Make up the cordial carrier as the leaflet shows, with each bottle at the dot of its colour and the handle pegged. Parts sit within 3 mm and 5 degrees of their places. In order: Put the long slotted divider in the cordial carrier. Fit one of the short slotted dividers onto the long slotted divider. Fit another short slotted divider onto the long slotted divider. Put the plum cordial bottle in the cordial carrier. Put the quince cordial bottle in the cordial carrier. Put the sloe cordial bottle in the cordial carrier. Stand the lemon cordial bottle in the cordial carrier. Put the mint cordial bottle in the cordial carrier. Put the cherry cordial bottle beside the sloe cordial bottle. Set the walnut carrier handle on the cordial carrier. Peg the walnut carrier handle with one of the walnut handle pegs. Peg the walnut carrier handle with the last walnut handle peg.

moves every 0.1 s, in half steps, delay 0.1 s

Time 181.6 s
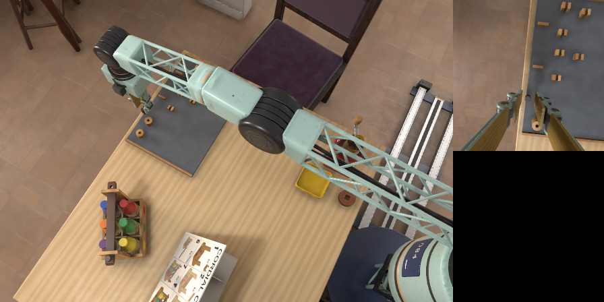C570 R419804400500600500586500449032e520706340

R500512500
hold
hold
R499500502500500500468
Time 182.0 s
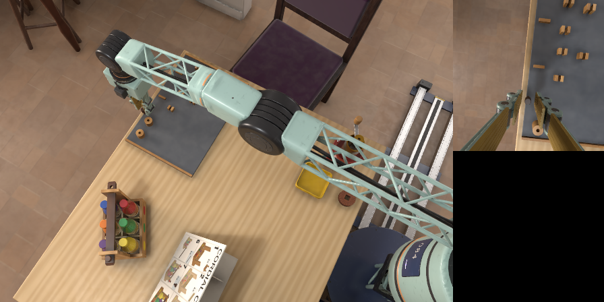C570 R419808400500600500586500449032e520707340

hold
R500500500
hold
hold
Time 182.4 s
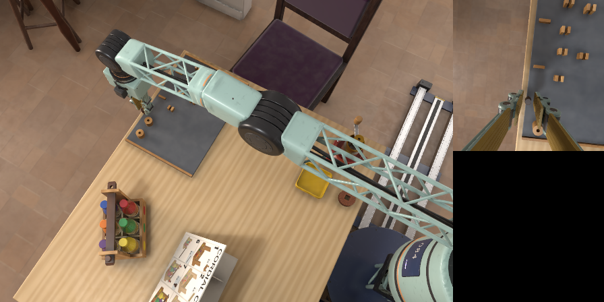C570 R419808400500600500586500449020e520709340

hold
hold
hold
R500486500
R500470500
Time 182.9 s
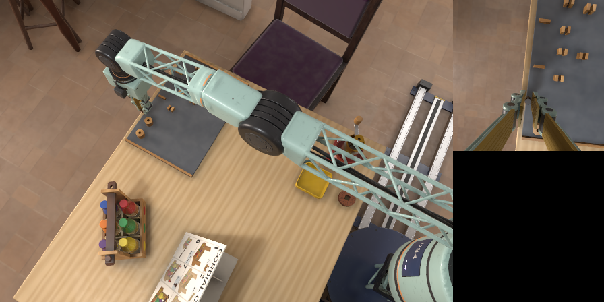C570 R419808400500600500586500449015e520708340

R501456498
R500454496500498500500
R497444477498494499500
R494432459498490499500
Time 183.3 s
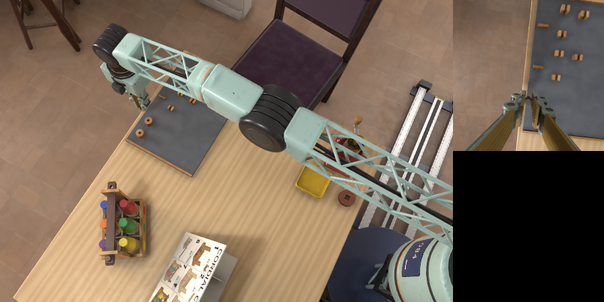C570 R419800400500600500586500449015e520700339

R490430438501486498500
R488434426501482498500
R487442416500480500500
R486446413498480499500
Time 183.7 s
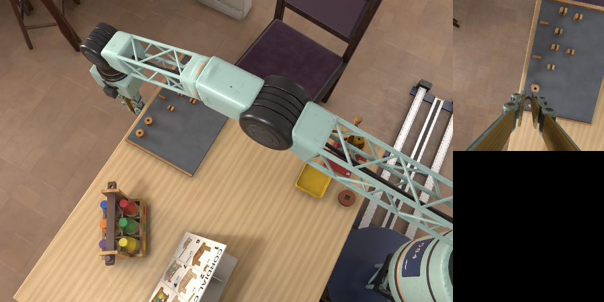C570 R417786388500600500591501458015e519679332

R485450410498480499500
R483454409498478499500
R486458409497476498500
R484460408497478498500
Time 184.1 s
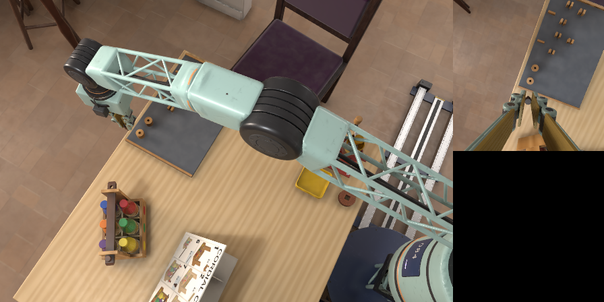C570 R414775368499600501596501473015e518661320

R485464406498478499500
R485462406498478499500
R486464404498480499500
R485470406498482499500
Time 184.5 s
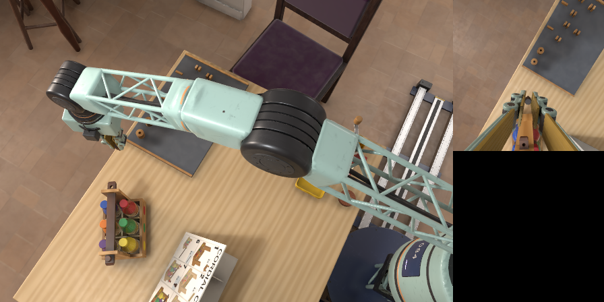C570 R411767348499600501599501490015e518650308

R487474411498484499500
R491478421498486499500
R495484437497490498500
R497488450498492499500
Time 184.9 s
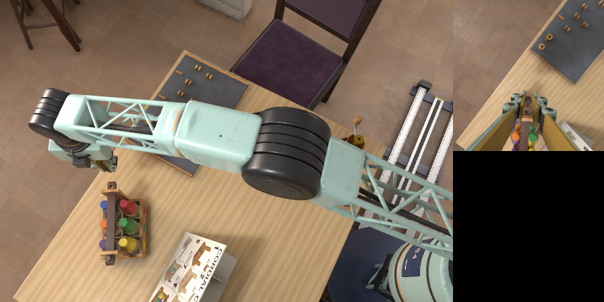C570 R408761329499600501600501502015e517643297

R500494465498494499500
R503500474
R503502488
hold
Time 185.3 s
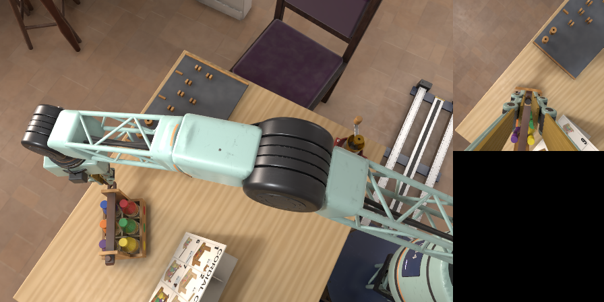C570 R408760321500600501600500507015e517640292

R500500500
hold
hold
R500504500
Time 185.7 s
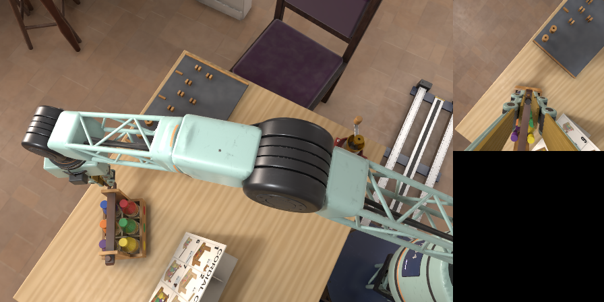C570 R408760320500600500600500507015e517640292

R502508501
R502512501
R500510500497498501500
R500510500
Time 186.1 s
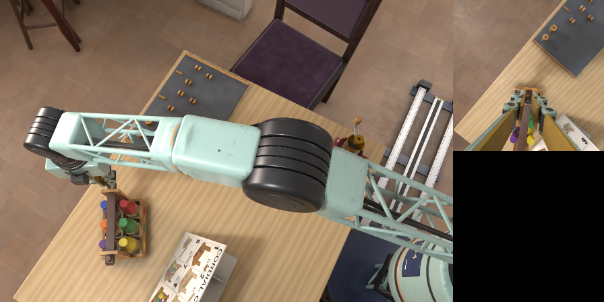C570 R408762320500600500600500507015e517641292

R500510500
R501510498
R500510500
R500510500
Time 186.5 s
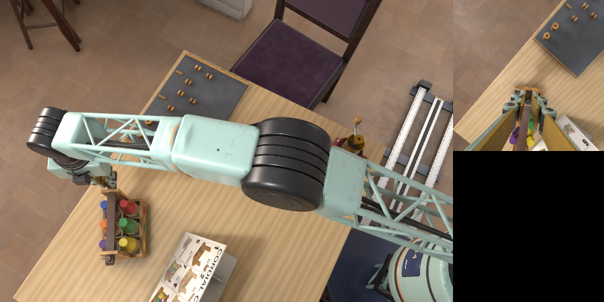C570 R408764320500600499600500508015e517642293

R500510500
R500510500
R500510500
R500510500
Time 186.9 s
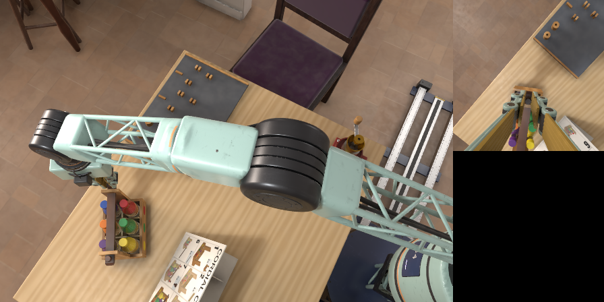C570 R408766320500600499600500508015e516643293

R500510500
R500510500
R500510500
hold
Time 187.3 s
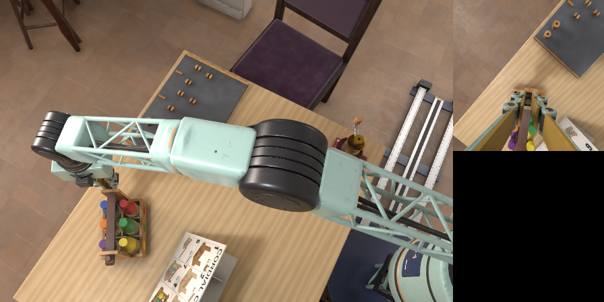C570 R408768320500600499600500508015e516644293

hold
hold
R500504500500500500510
hold
hold
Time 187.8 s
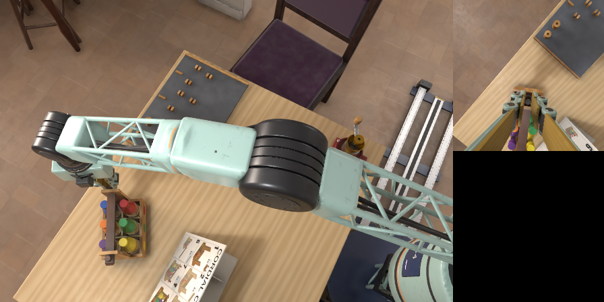C570 R408768320500600499600500508016e516644293

hold
hold
hold
hold
R500482500
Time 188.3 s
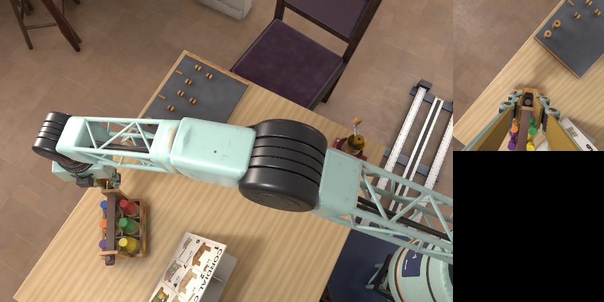C570 R408769320500600499600500508025e516644293

R503466499
R508450498
R519444495
R544440488
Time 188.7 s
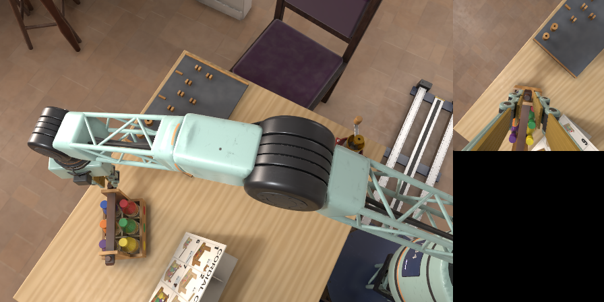C570 R410761320499600499600501508025e518640293

R566434483501500498540
R582434478501500498540
R585438478499500497540
R582440478498500496540
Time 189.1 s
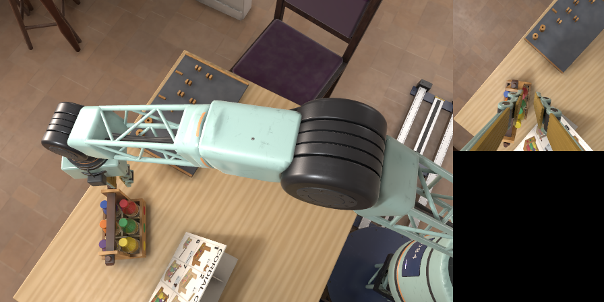C570 R424748316498600500600502508035e529620289

R574444481498500496540
R560458484499500495534
R540472491
R516490496
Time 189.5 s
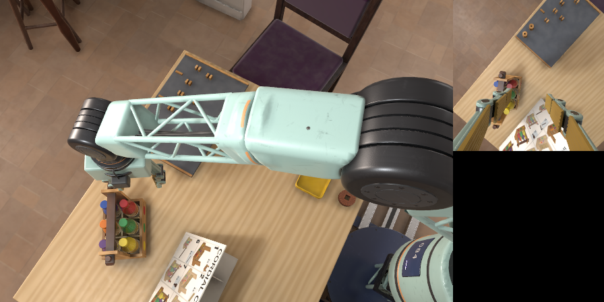C570 R439737312498600500600502508090e543602286

R505498499
hold
hold
hold
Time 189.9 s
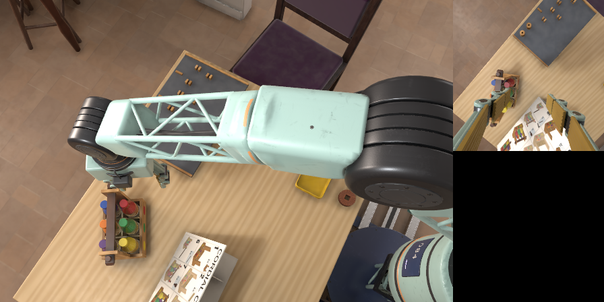C570 R440736312500600499600500508090e544601286

R500500500
hold
hold
hold
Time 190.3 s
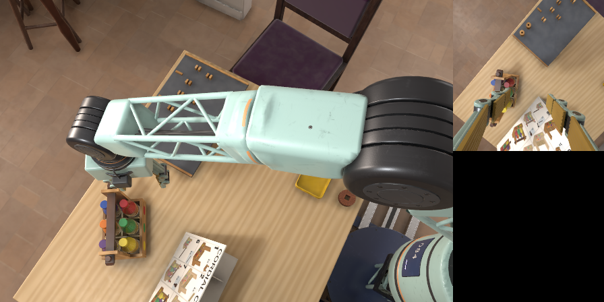C570 R440736312500600499600500508090e543601286

hold
hold
hold
hold
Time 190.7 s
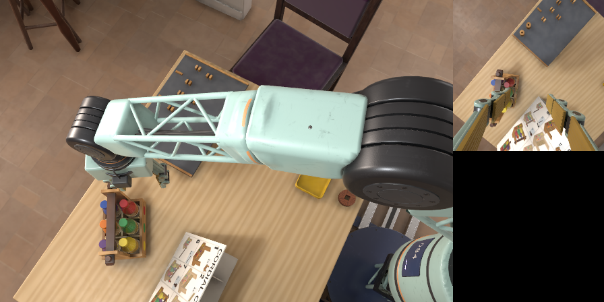C570 R440736312500600499600500508090e543601286

done
